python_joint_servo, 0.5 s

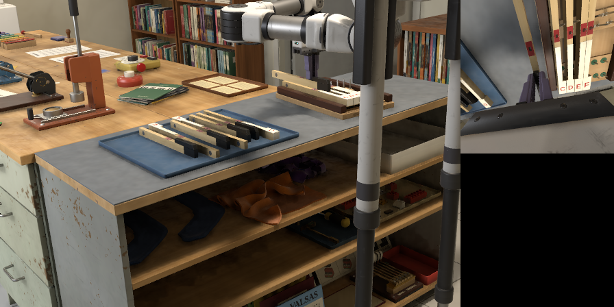R joints -28 92 88 108 86 92 105, 667 -213 126, -1 0 -100, -10 -100 0, 10. Torso joints 641. Camera -723 1136 573, 76 -56 -34, -61 -79 -5
arm.servo_j([-0.486, 1.612, 1.528, 1.888, 1.509, 1.598, 1.834])
arm.gripper.move(0.010)
torso.move(0.641)

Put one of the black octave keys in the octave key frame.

arm.servo_j([-0.289, 1.604, 1.556, 1.713, 1.534, 1.571, 1.827])
arm.gripper.move(0.000)
